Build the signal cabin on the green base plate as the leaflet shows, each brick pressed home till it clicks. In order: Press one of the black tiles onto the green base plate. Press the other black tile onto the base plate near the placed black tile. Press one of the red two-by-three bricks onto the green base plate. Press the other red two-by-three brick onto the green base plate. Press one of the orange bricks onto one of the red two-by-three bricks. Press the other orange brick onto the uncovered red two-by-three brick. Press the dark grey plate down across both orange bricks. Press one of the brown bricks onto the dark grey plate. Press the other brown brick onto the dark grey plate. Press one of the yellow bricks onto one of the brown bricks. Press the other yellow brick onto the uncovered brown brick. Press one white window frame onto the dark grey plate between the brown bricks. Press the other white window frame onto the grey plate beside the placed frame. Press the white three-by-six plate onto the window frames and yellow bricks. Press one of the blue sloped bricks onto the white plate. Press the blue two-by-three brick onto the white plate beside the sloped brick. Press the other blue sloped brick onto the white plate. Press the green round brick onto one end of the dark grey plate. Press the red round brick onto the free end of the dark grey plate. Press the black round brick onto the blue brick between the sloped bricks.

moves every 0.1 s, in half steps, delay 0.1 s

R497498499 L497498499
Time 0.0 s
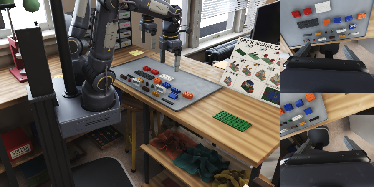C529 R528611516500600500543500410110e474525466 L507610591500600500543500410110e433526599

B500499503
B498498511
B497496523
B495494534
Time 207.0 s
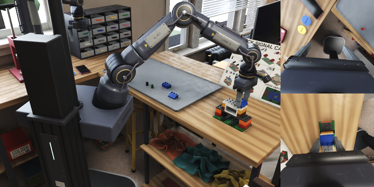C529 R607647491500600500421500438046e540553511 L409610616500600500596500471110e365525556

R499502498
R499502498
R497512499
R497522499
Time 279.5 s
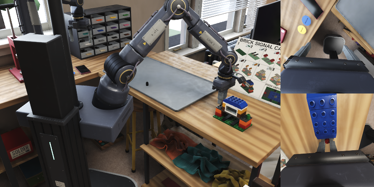C529 R591657511500600500421500439014e533547517 L409610616500600500596500471110e365526556

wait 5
R497502499
R496504500
R496506500
hold
R499502498
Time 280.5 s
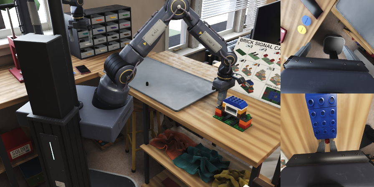C529 R591659511500600500421500439014e533547518 L409610616500600500596500471110e365526556

R499502498
R497502499
R497502499
R497506499
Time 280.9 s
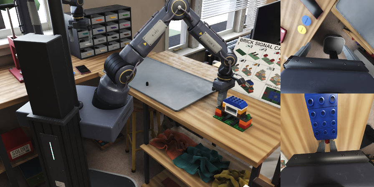C529 R591659511500600500421500439014e533548518 L409610616500600500596500471110e365526556

R497512499
R497516499
R497518499
hold
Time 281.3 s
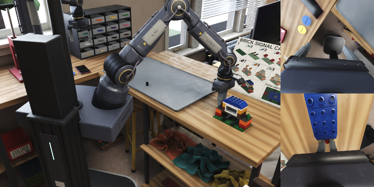C529 R591659511500600500421500439014e534548518 L408610616500600500596500471110e365526556

hold
R497512499
R497508499
R497506499
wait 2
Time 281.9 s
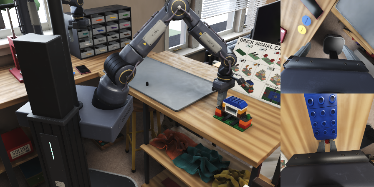C529 R591659511500600500421500439014e533548518 L409610616500600500596500471110e365526556

R497502499
R497498499
R497492499
R497488499
hold
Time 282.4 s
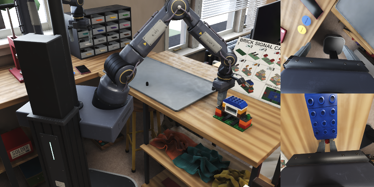C529 R591658511500600500421500439014e533548518 L409610616500600500596500471110e365526556

hold
R499498498
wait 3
R496498500
hold
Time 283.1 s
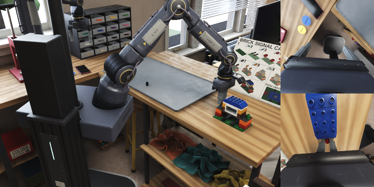C529 R591658511500600500421500439014e533547518 L409610616500600500596500471110e365526556

R495498498
hold
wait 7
R500498500
R502500499
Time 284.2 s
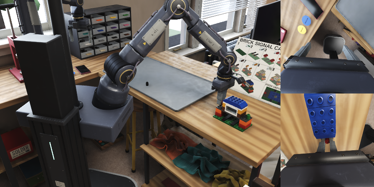C529 R590658511500600500421500439014e532547518 L409610616500600500596500471110e365526556

R499502498
R499502498
R497502499
hold
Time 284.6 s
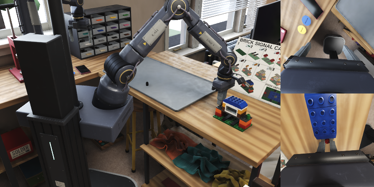C529 R591659511500600500421500439014e533547518 L409610616500600500596500471110e365526556

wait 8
R499498498
R499500498
hold
R497502499
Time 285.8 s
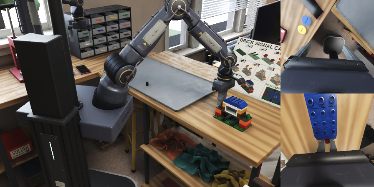C529 R591659511500600500421500439014e533548518 L409610616500600500596500471110e365526556

R497504499
R497508499
R497510499
R497514499
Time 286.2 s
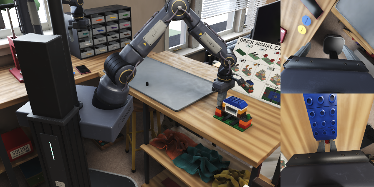C529 R591660511500600500421500439014e534548518 L409610616500600500596500471110e365526556

R497512499
hold
hold
R497506499
R497500499
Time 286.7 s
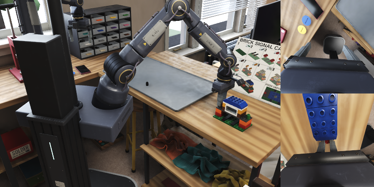C529 R591660511500600500421500439014e534548518 L408610616500600500596500471110e365526556

hold
R497498499
hold
hold
R499498498500500500515
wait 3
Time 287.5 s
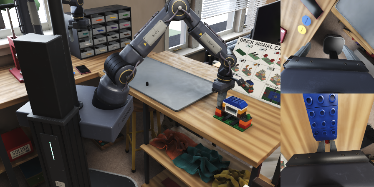C529 R591660511500600500421500439014e534548518 L409610616500600500596500471110e365526556

hold
hold
R493496503
R485488510
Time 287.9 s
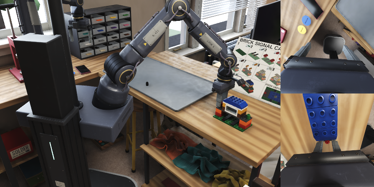C529 R591660511500600500421500439029e534548518 L409610616500600500596500471110e365526556

R470484525
R448482545
R430486562
R419490572
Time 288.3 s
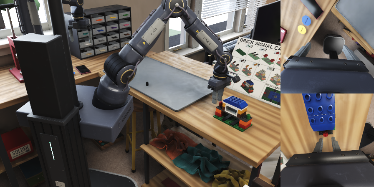C529 R585658516500600500421500439029e529544519 L409610616500600500596500471110e365526556

R414494579500498500500
R416496578
R414498579
R413500577
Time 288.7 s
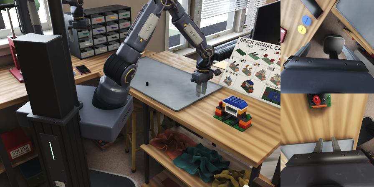C529 R569657532500600500422500438029e519538523 L409610616500600500596500471110e365526556

R413500577500498500500
R412502580
R414502579
R416504578
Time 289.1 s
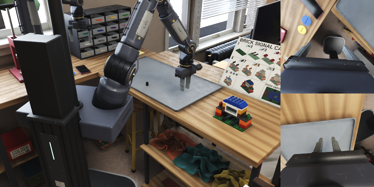C529 R551657549501600500422500437029e509534529 L409610616500600500596500471110e365526556

R414506579
R416506578
R415508576501498502500
R416508576
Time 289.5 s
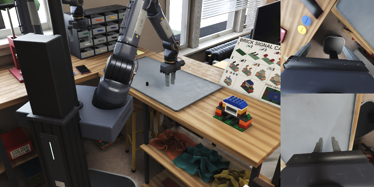C529 R533658566500600500422500437029e499534538 L409610616500600500596500471110e365526556

R416510576
R416512578502498499500
R423516570
R432518561
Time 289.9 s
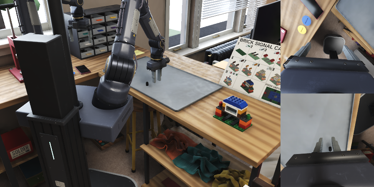C529 R516661582500600500423500436029e488537548 L408610616500600500596500471110e365526556

R449518547
R467516529
R483512515
hold
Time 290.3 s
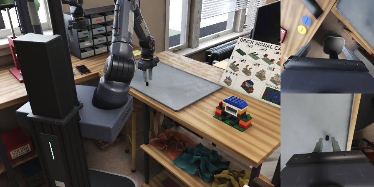C529 R505665592501600500423500436029e480541555 L408610616500600500596500471110e365526556

hold
hold
hold
hold
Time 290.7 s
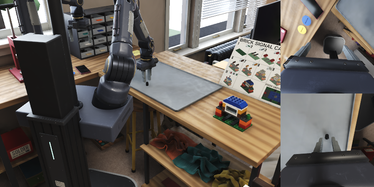C529 R504665593500600500423501436029e480542555 L408610616500600500596500471110e365526556

R503500496
hold
hold
hold
R502510499
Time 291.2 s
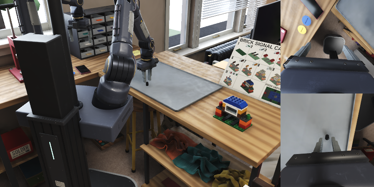C529 R504666593500600500423501436029e480542555 L408610616500600500596500471110e365526556

R502522499
R502528499
R500526500
R501516497
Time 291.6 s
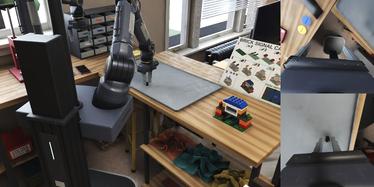C529 R505670593500600500423500436029e481545558 L408610616500600500596500471110e365526556

hold
hold
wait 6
R499498498500500500471
hold
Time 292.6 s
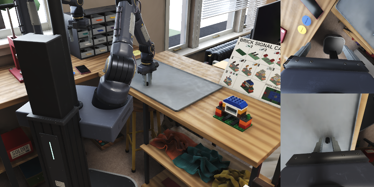C529 R505672593500600500423500436029e482546559 L408610616500600500596500471110e365526556

hold
hold
hold
hold
R501494497
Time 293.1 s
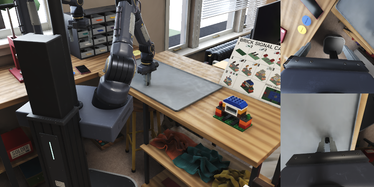C529 R505671593500600500423500436014e482546559 L408610616500600500596500471110e365526556

R505484493
R517472481
R536460463
R554454445
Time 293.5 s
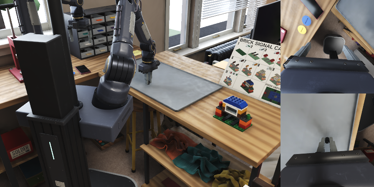C529 R507668591500600500423501436014e482544557 L408610616500600500596500471110e365526556

R567456432
R574460427
R578462423
R578468423
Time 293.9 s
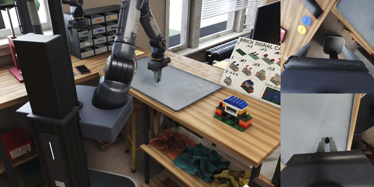C529 R521659577500600501423501436014e490536545 L408610616500600500596500471110e365526556

R577470421498502501500
R578472423
R577472421
R576474423
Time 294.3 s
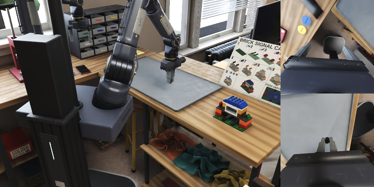C529 R537653561500600500423500437014e499532533 L408610616500600500596500471110e365526556

R577474421
R579476420
R579478420499502498500
R580478422
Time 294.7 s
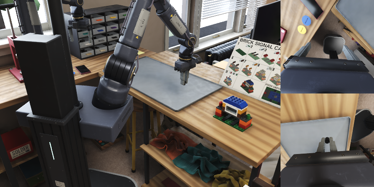C529 R556647542500600500422500437014e507531522 L409610616500600500596500471110e365526556

R578478423
R578480423
R578480423
R579482420
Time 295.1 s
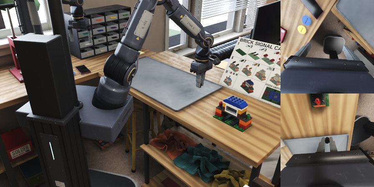C529 R573643527500600500422500437014e514533518 L409610616500600500596500471110e365526556

R579484420500502500500
R579486420
R579488420
R575490424
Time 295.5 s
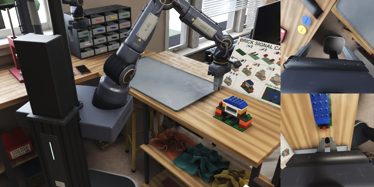C529 R587641512500600500422500438014e521537517 L409610616500600500596500471110e365526556

R566494433
R550500447
R532506465
R516506481
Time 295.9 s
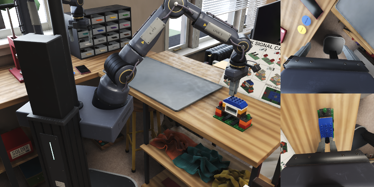C529 R600641499500600500422500438014e533546514 L409610616500600500596500471110e365526556

R504502494
R499500498
hold
hold
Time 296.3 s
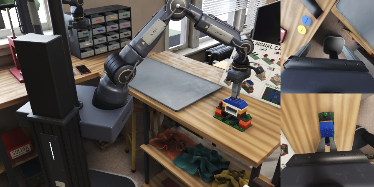C529 R601641498500600500422500438014e533547514 L409610616500600500596500471110e365526556

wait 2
R496496500
hold
R496496500
hold
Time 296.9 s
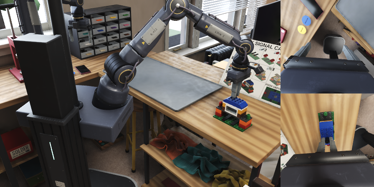C529 R601641498500600500422500438014e533546514 L409610616500600500596500471110e365526556

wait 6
R496502497502500499500
R496506497
R499506498
R499504498
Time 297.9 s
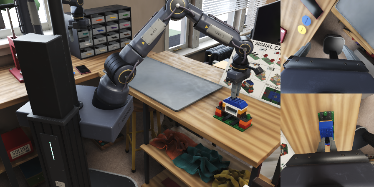C529 R601642498500600501422500438014e533547514 L409610616500600500596500471110e365526556

R497502499
R497502499
R497502499
R499502498
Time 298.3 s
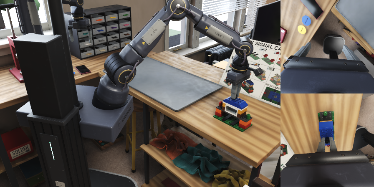C529 R601643498500600500422500438014e534547514 L409610616500600500596500471110e365526556

R497506499
R497512499
R497514499
R497514499
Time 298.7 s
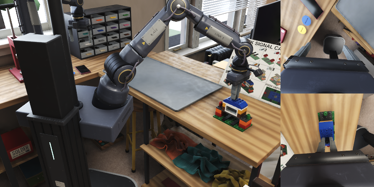C529 R601644498500600500422501438014e534547514 L409610616500600500596500471110e365526556

hold
hold
R497508499
R497500499
hold
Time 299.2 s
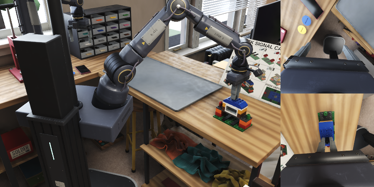C529 R601644498501600500422501438014e534547514 L408610616500600500596500471110e365526556

hold
hold
hold
R496498497500500500515
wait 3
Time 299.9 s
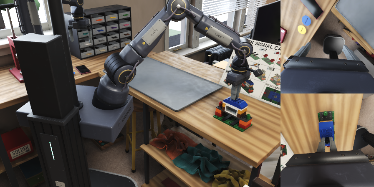C529 R601644498500600500422500438014e534547514 L409610616500600500596500471110e365526556

R499498498
hold
R497494499
R497484499
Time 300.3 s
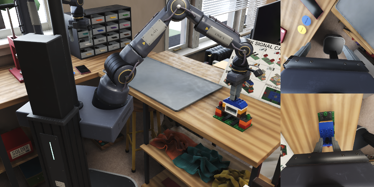C529 R601644498500600500422500438029e534547514 L409610616500600500596500471110e365526556

R497464499
R497442499
R491424500
R479412499
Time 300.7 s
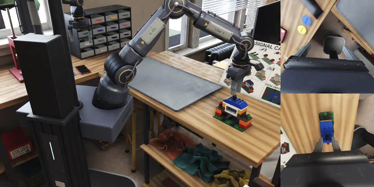C529 R600633498500600500422500438029e530543513 L409610616500600500596500471110e365526556

R456416497
R430434498
R418454500
R418470500
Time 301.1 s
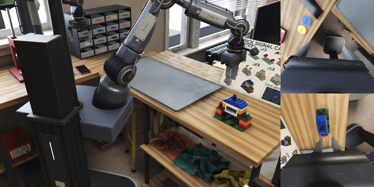C529 R588619498501600500422501438029e516531506 L409610616500600500596500471110e365526556

R435484498
R455490499
R475494499
hold
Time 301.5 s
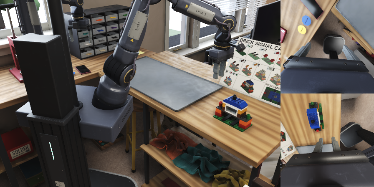C529 R579617498501600500422501438029e507527498 L409610616500600500596500471110e365526556

hold
hold
hold
hold
